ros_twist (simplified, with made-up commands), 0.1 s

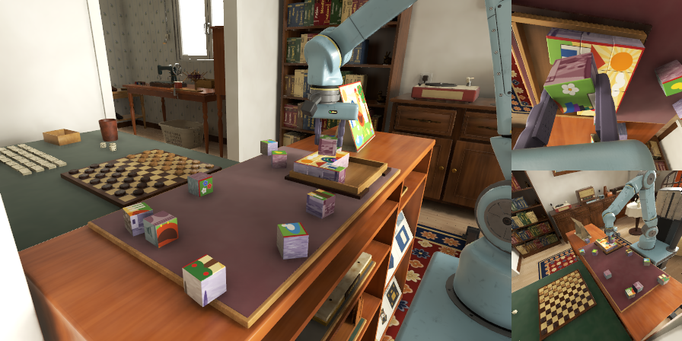R 455 -56 121, 0 1 -100, 93 36 1, 39. Base. Camera 125 609 309, 58 -74 -34, -78 -62 0

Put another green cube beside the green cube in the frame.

twist: {linear: {x: -0.057, y: -0.051, z: -0.009}, angular: {x: -0.05, y: -0.07, z: 1.70}}
gripper: {position: 0.029}
cmd_vel: {linear: {x: 0.000, y: 0.000}, angular: {z: 0.00}}
